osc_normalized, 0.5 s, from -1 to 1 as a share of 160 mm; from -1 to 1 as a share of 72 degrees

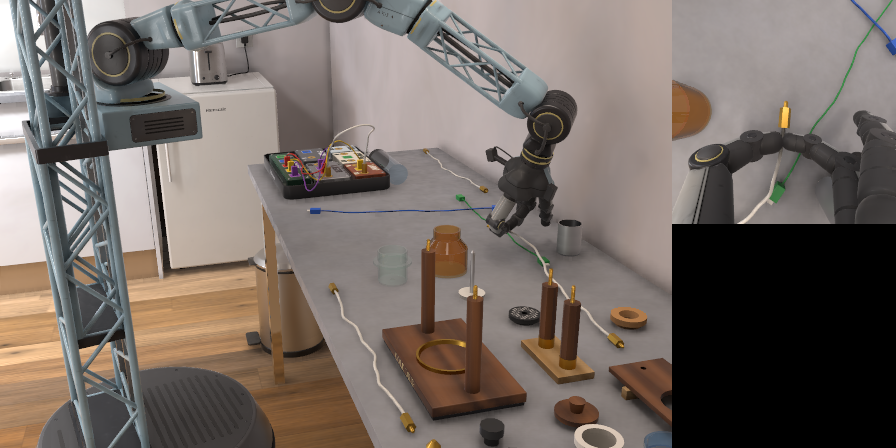R 705 -488 53, -4 39 -92, 96 28 8, 0, tips 0 -13 158, 30 98 175, 0 7 162, -30 107 171. Base. Camera -250 -1659 599, 41 85 -33, 90 -44 -3

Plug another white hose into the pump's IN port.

[-0.001, 0.010, 0.016, 0.000, 0.000, -0.004, 1.00, 0.000, 0.000, 0.000, 0.000, -0.009, 0.000, 0.000, 0.000, 0.000, 0.000, -0.029, 0.016, 0.000, 0.000, 0.000]
